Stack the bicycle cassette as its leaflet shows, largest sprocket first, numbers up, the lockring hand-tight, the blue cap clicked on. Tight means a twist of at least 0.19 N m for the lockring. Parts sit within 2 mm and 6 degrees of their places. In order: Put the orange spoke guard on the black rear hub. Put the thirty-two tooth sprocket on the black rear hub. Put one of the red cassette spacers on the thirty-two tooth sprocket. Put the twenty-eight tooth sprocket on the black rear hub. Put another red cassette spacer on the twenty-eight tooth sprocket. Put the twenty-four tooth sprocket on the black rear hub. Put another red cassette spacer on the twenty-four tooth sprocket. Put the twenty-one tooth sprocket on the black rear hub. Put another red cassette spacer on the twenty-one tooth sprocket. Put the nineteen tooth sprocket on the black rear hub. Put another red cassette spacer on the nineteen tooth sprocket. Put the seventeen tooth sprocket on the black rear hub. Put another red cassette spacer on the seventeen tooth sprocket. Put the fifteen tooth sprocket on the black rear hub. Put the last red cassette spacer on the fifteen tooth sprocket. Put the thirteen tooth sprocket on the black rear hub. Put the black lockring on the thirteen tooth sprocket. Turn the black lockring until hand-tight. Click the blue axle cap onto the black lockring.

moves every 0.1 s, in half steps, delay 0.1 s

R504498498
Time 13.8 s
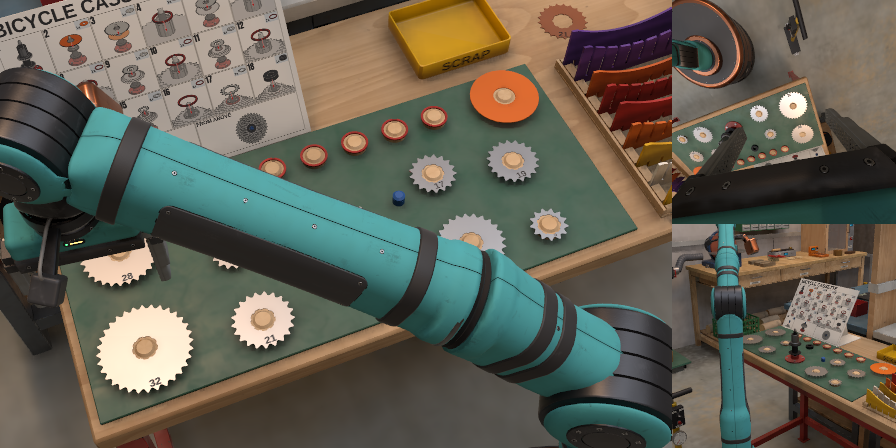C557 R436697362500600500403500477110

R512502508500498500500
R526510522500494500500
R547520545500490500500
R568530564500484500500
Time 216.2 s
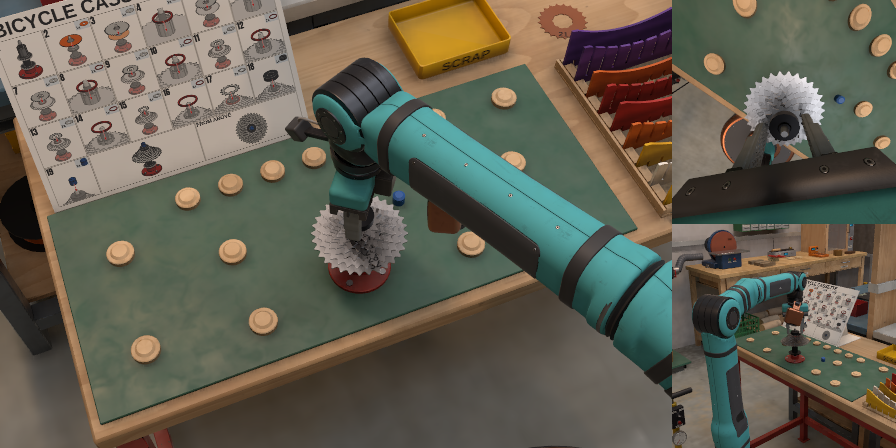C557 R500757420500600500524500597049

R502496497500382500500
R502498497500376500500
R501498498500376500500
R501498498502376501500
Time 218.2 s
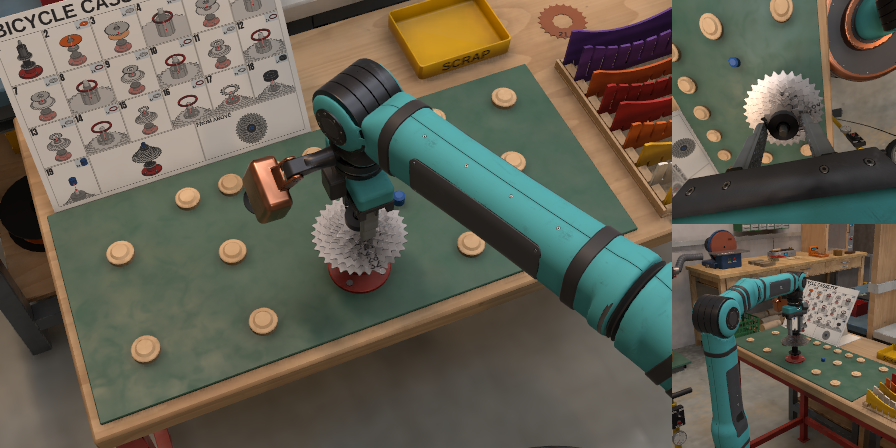C557 R500757420500600501546501411049

R501498498498376499500
R502498497498394499500
R501498498500434500500
R503498499500472500500
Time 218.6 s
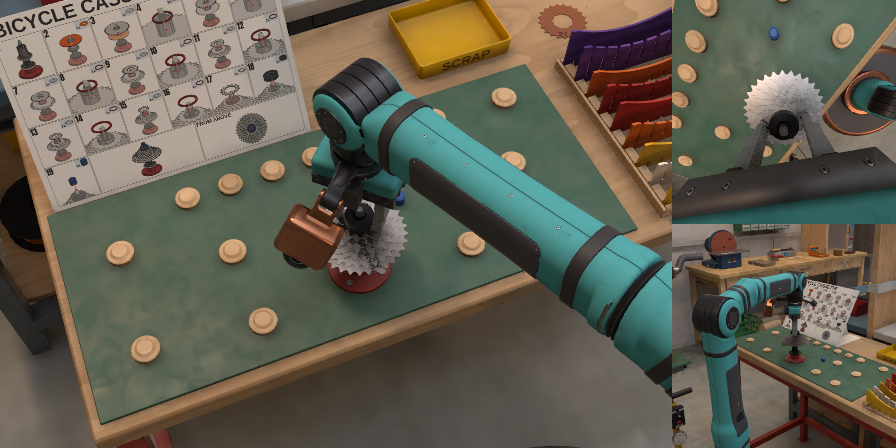C557 R500757420500600500593500464049

hold
hold
hold
R501498498500502500460
R501498498500500500460
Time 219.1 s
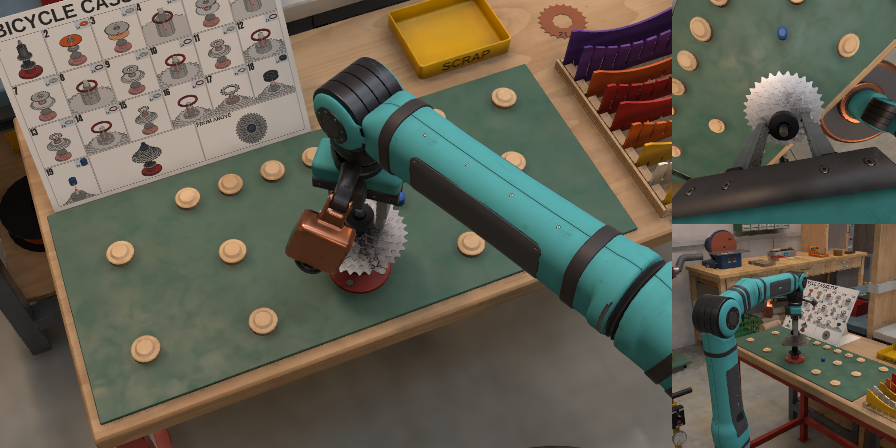C557 R500757420500600500596500471049

R501498498500500500460
R501498498500500500490
R501498498500516500490
R501498498500556500490
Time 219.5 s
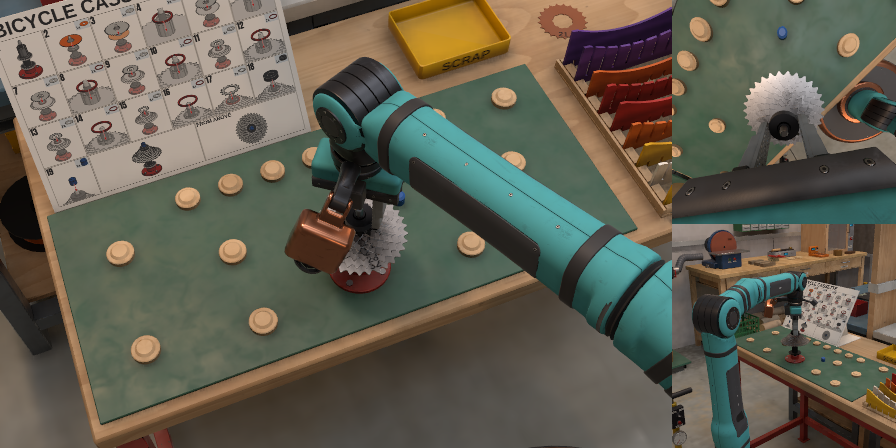C557 R500757420500600500596500470039

R501498498500594500500
R501498498500616500500
R502498497500622500500
R502498497500622500500
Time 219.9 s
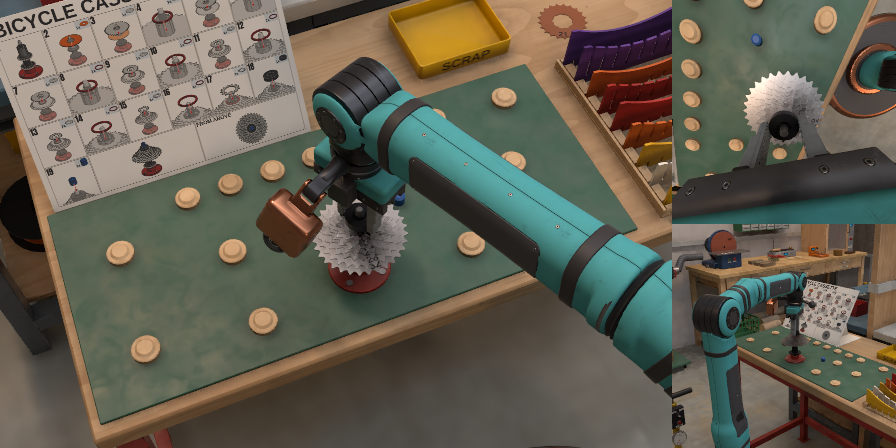C557 R500757420500600500571500429039

R502498497500622500500
R502498497502622501500
R502498497502622501500
R502498497500622500500
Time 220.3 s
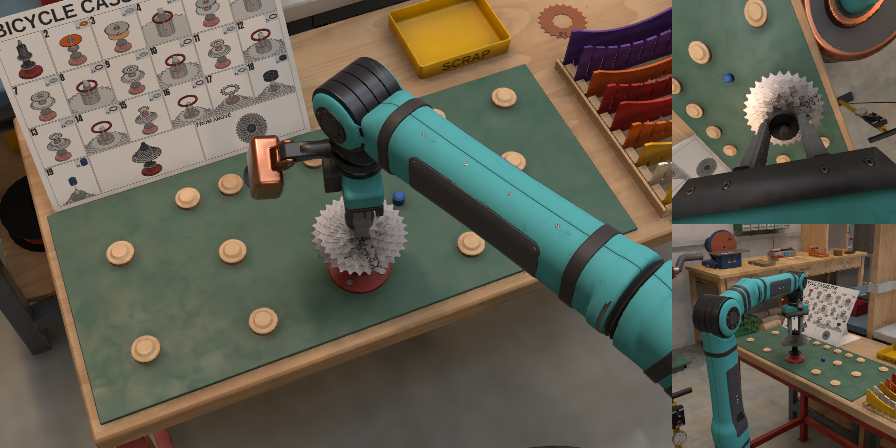C557 R500757420500600500501500400039

R502498497500622500500
R502498497500622500500
R502498497500622500500
R502498497500622500500
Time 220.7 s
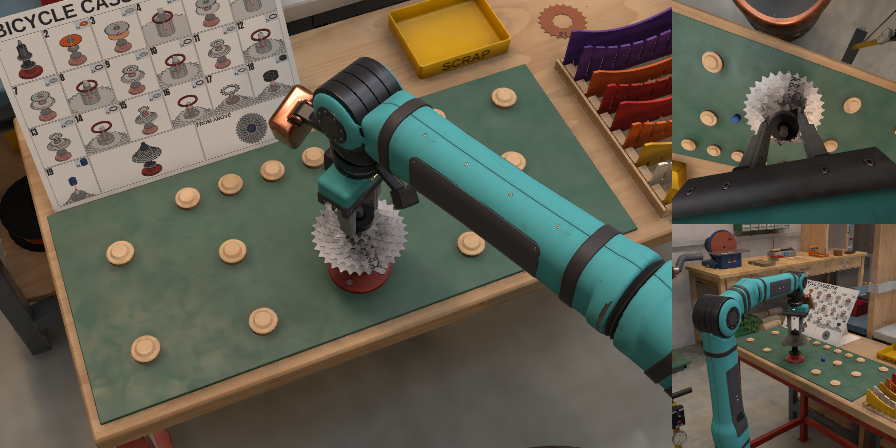C557 R500757420500600500431500428039

R502498497500622500500
R502498497500622500500
R502498497500622500500
R502498497500622500500
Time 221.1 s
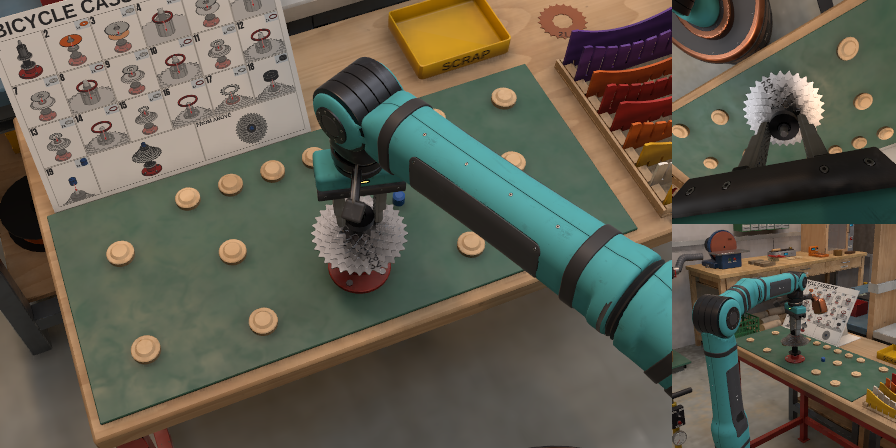C557 R500757420500600500400500507039

R502498497500622500500
R502498497500622500500
R502498497500614500500
R502498497500592500500
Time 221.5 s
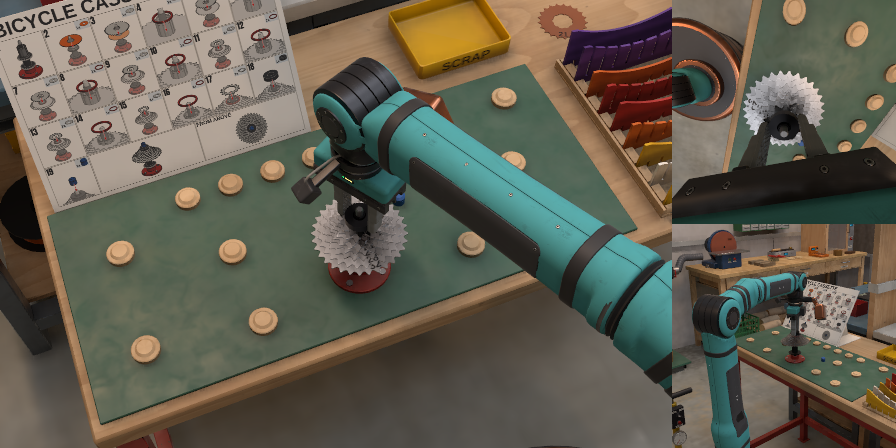C557 R500757420500600500427500568039

R502498497500570500500
R502498497500558500500
R502498497500556500500
R502498497500556500500
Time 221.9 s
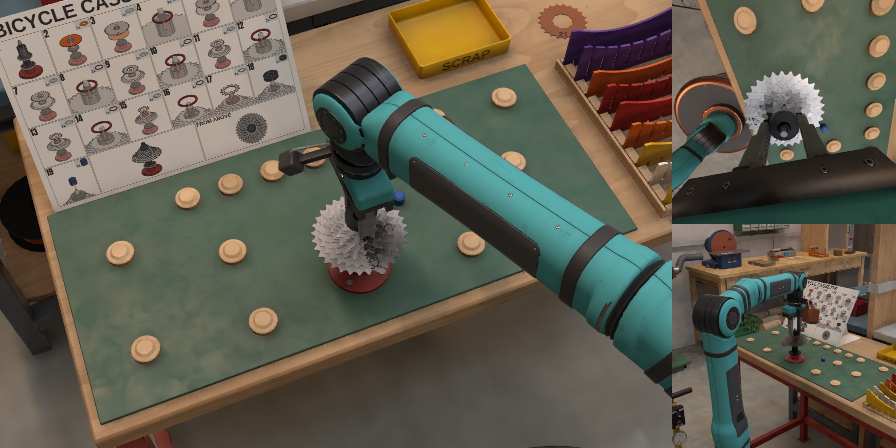C557 R500757420500600500469500595039

R502498497500550500500
R502498497500530500500
hold
hold
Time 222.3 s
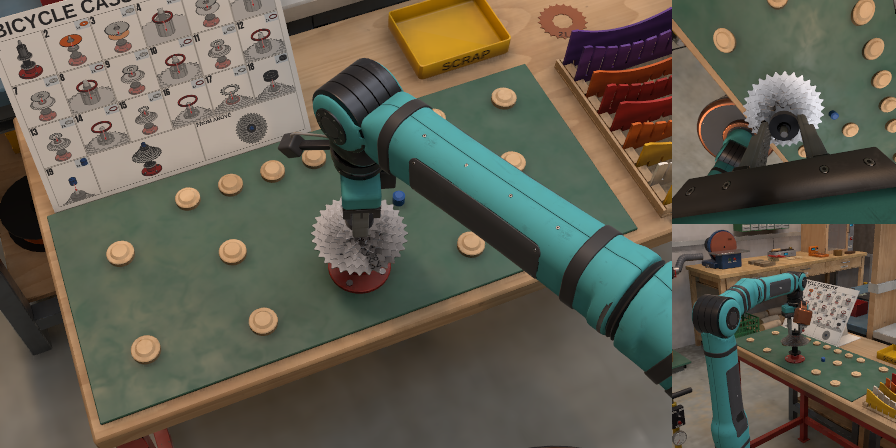C557 R500757420500600501498499600038

hold
R502498497499502502515
R502498497499502502514
hold
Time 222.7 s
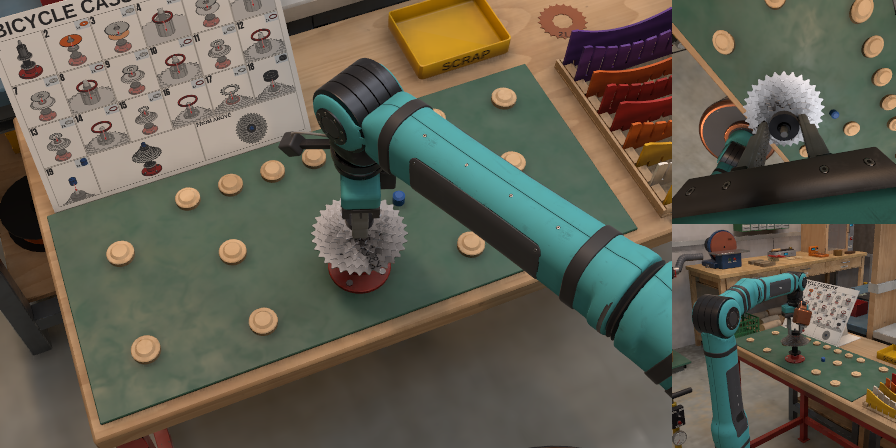C557 R500757420500600500499500600052

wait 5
R501498498
hold
hold
R503476499
R506452506500498500496
R519438529500490500500
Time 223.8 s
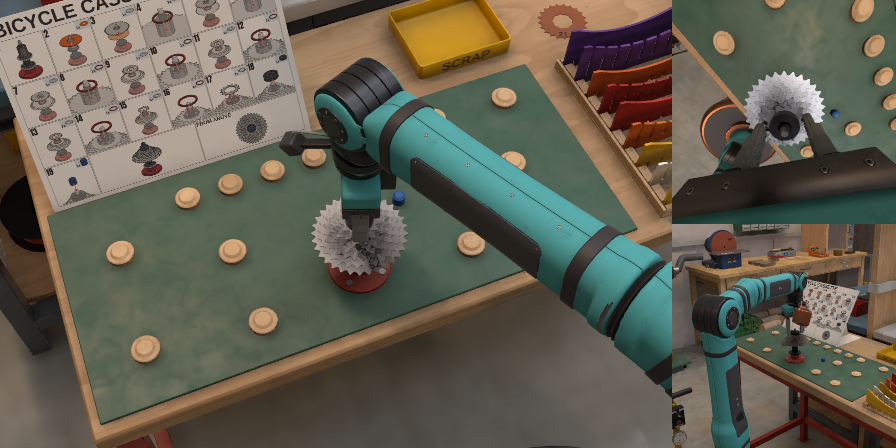C557 R500756420500600500500500600052

R534440557501478498492
R550456584500468500500
R557472598500462500494
R557496598500460500500
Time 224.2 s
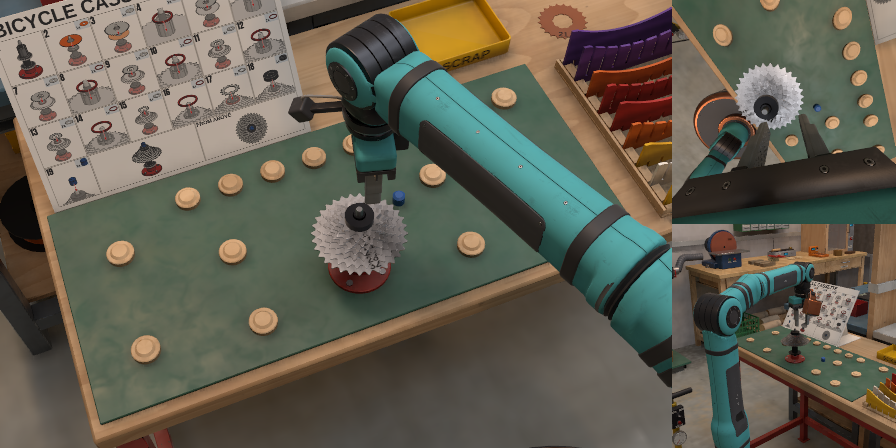C557 R506746431499600500485500599035

R551518586501462498500
R541550565503474499500
R529574543503486499500
R516594523
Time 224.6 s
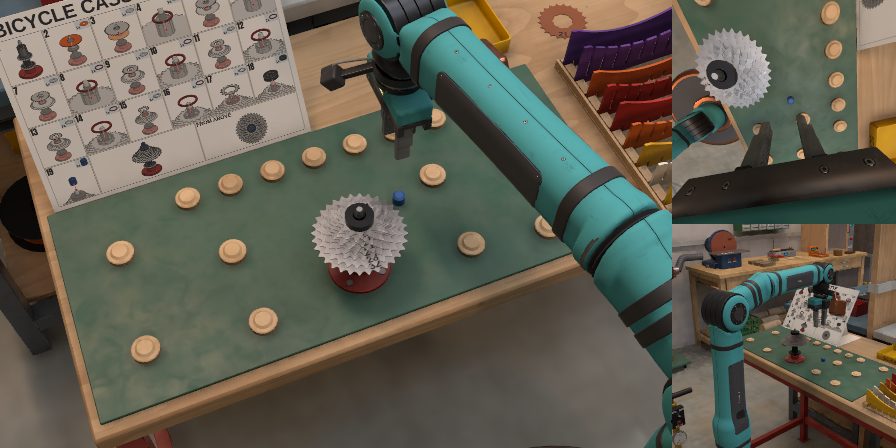C557 R514750446499600499465500594035

R507600507
R503604502
R501600498
R501588498
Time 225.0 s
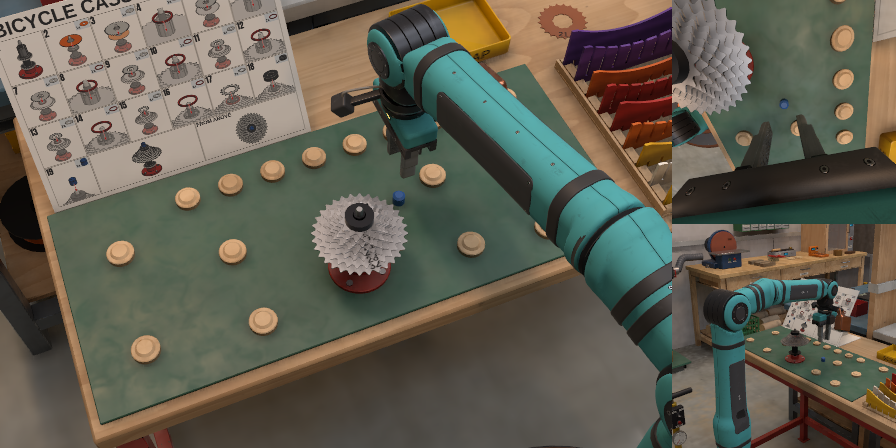C557 R515767448500600500464500593035

R501570498
R501548498
R501530498
R501514498
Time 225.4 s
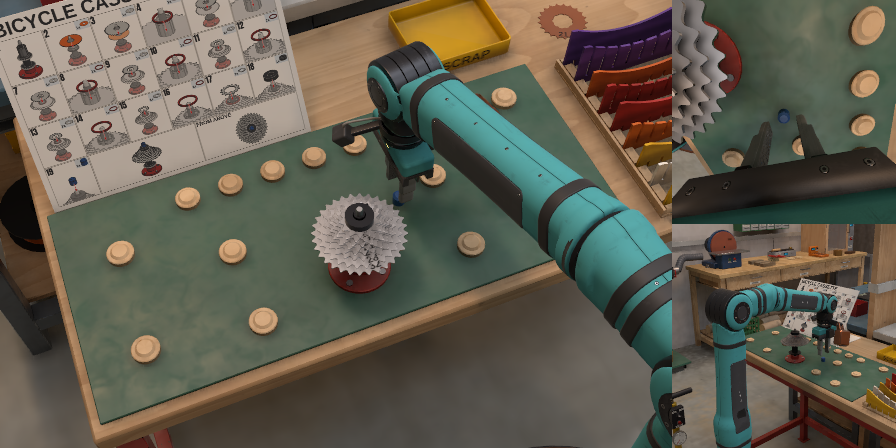C557 R515781448500600500464500593035

hold
hold
hold
R501506498
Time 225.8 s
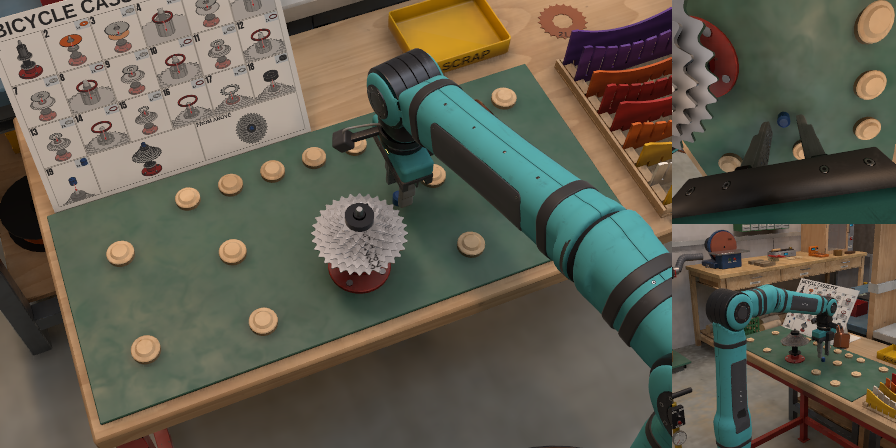C557 R515783448500600500464500593035

R501514498
R501520498
R501516498
R501512498
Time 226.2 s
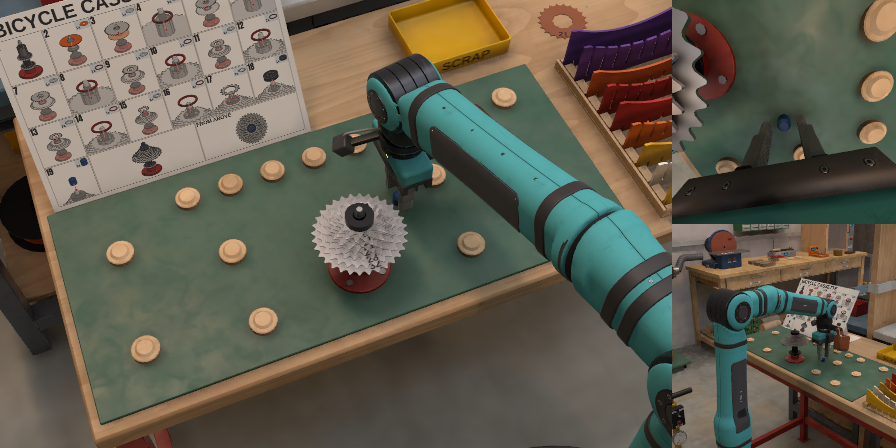C557 R515786448500600500464500593035

R501508498
hold
hold
hold
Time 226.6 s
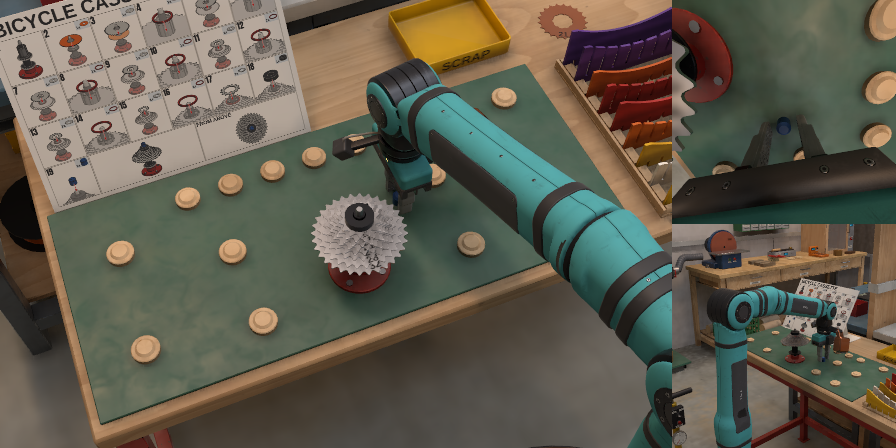C557 R515787448500600500464500593035

R501498498500500500465
hold
hold
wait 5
R502482497
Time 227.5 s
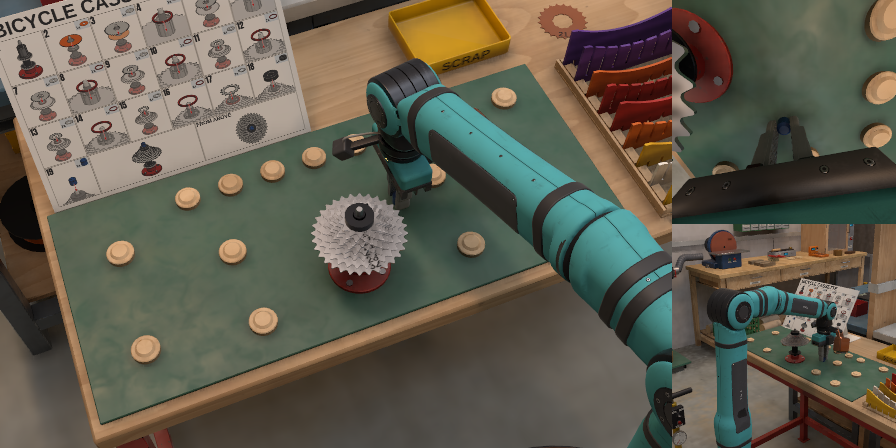C557 R515788448500600500464500593018

R502462497
R501434498
R500412500
R500394500
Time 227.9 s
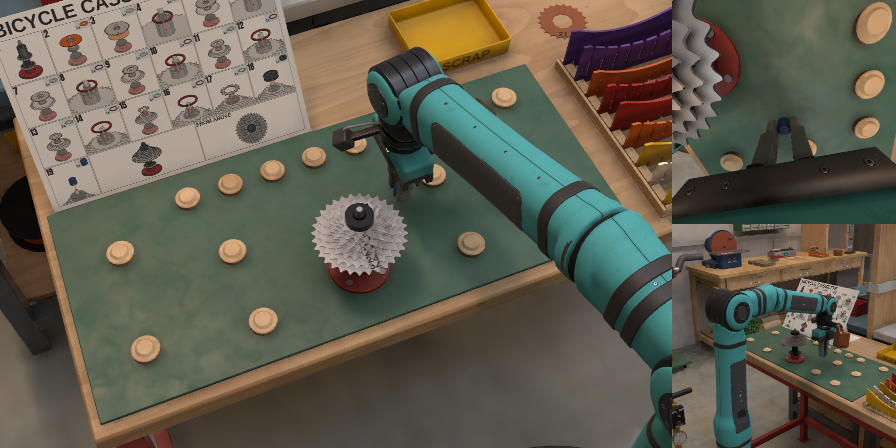C557 R515778448500600500464500593018

R501384498
R498380492
R493382481
R479394460
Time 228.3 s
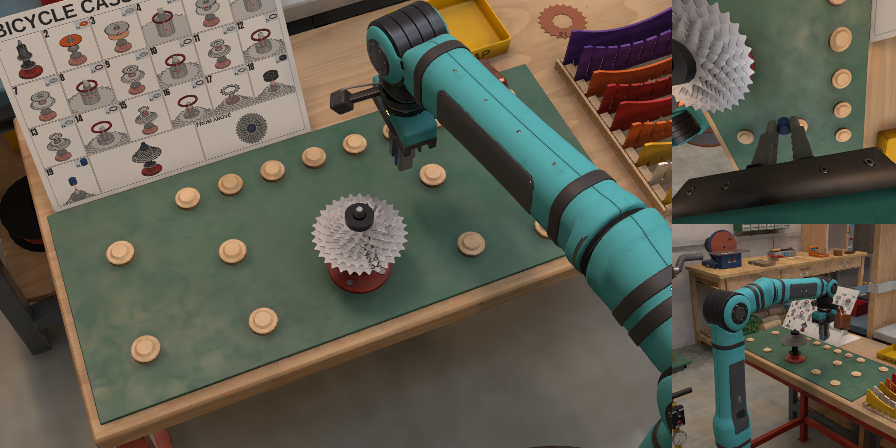C557 R515757447500600500464500593018

R466412436
R452440413
R447464402
R447484400
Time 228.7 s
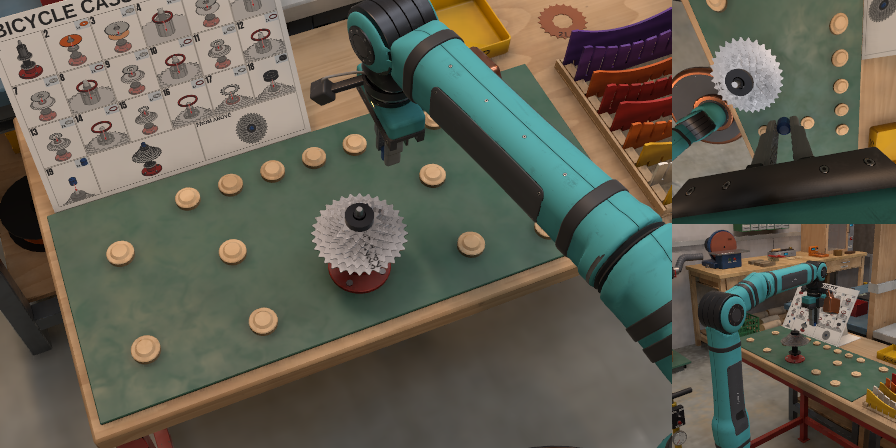C557 R509745436500600501464499593018

R450496409
R463514432
R479530460
R491528482
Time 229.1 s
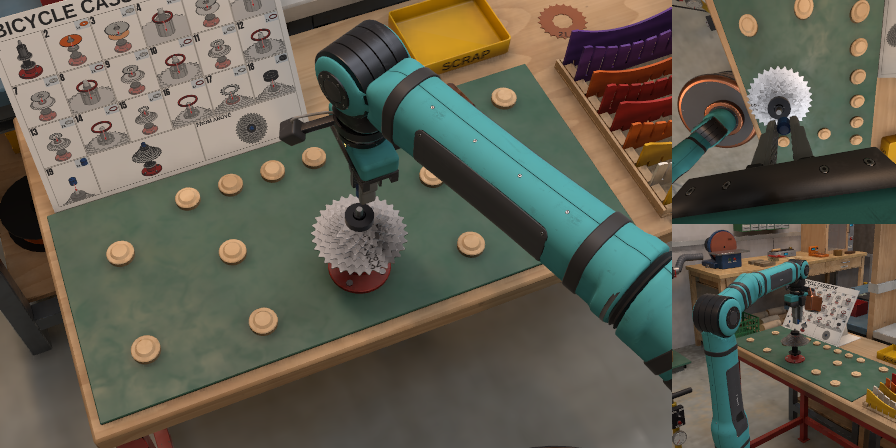C557 R500745421500600501464499593018

hold
hold
hold
R502500497
R502504497
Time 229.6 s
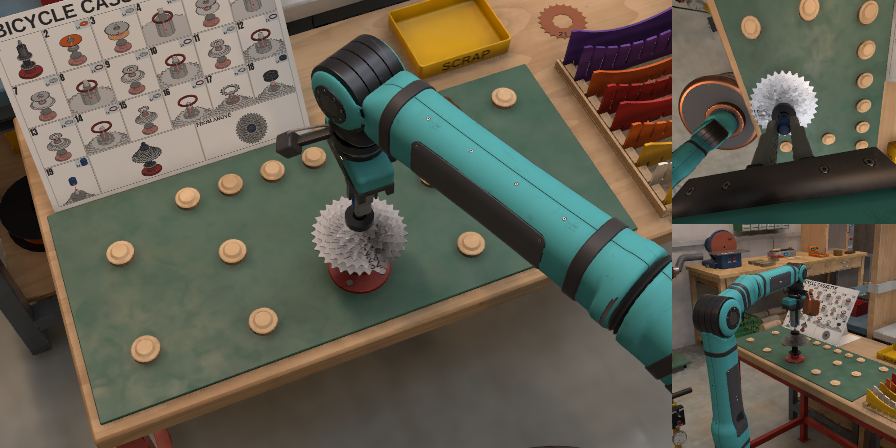C557 R500748420500600500464500593018

R501506498
R503506499
R503506499
R501506498
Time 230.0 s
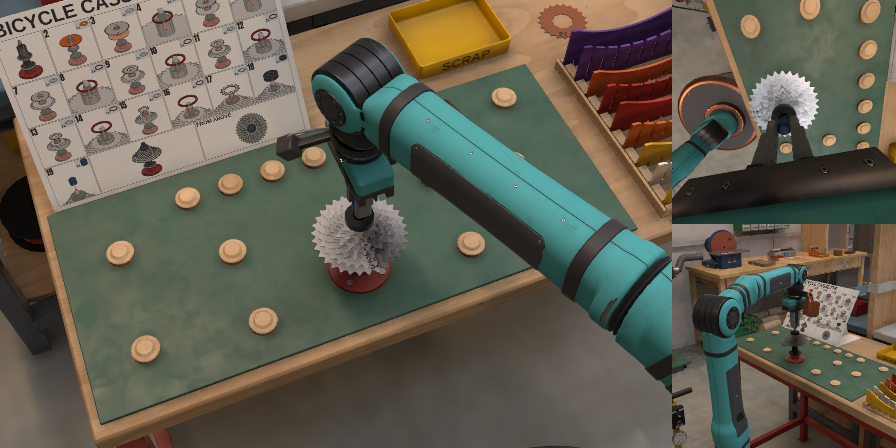C557 R500750420500600500464500593018

R501506498
R501506498
R502508497
R502508497
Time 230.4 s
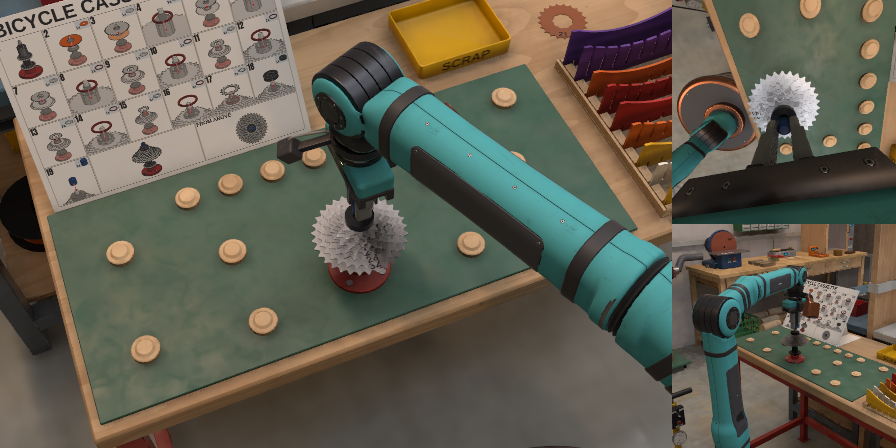C557 R500751420500600500464500593018

R501508498
R501506498
R501506498
R501508498
R501510498
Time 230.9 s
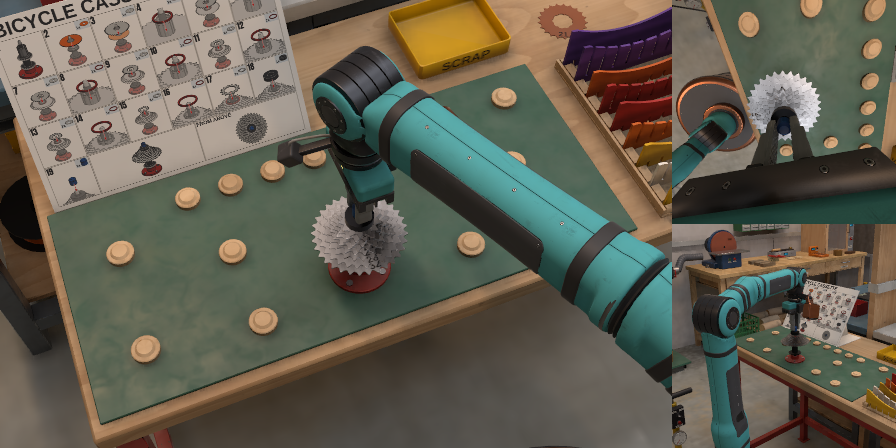C557 R500752420500600500464500593018

hold
hold
R501506498
R501504498
R501500498
R501498498
R501496498
R501494498
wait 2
R501496498500500500518
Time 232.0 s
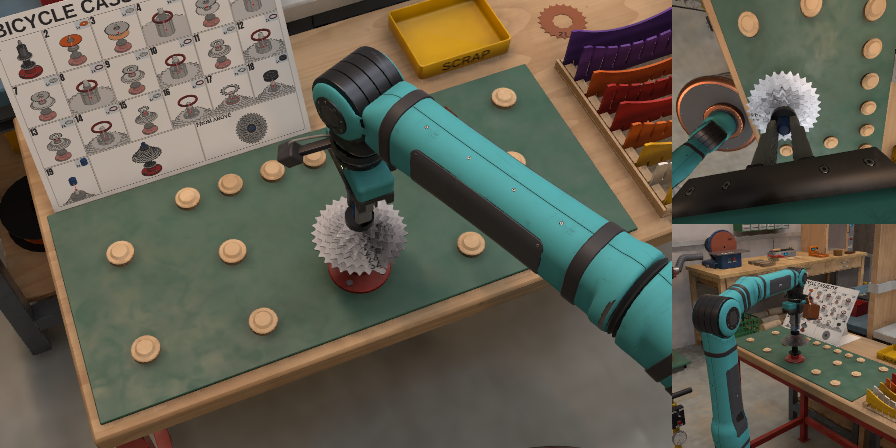C557 R500753420500600500464500593018

hold
R501498498
R501496498500500500503
R501478498
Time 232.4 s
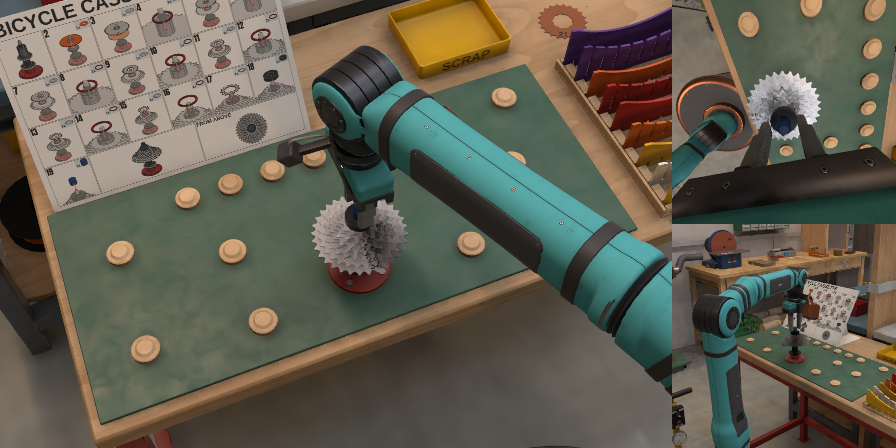C557 R500753420500600500464500593039

R502456497500500500504
R502434497
R504420498500500500504
R503412499
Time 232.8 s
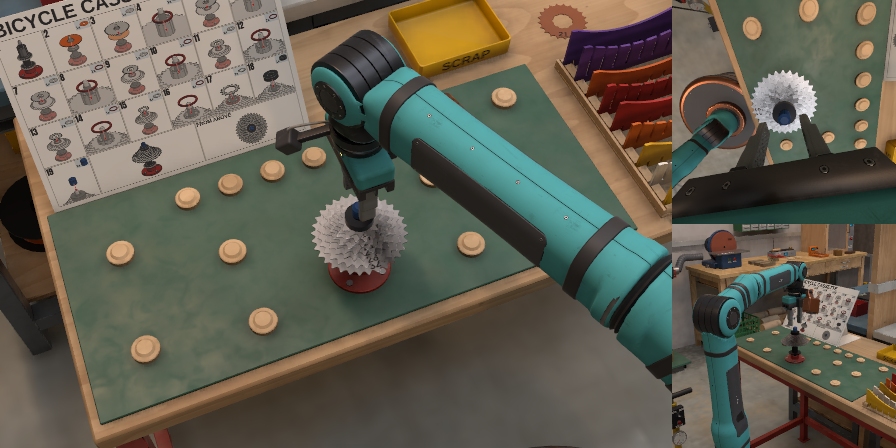C557 R500744420500600500464500593047

R501412498500500500503
R501422498
R501436498
R501460498
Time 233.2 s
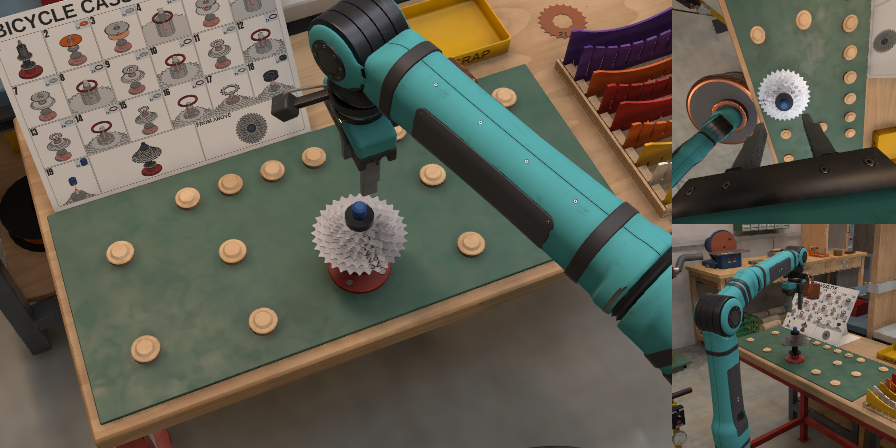C557 R500728420500600500464500593050

hold
hold
hold
hold
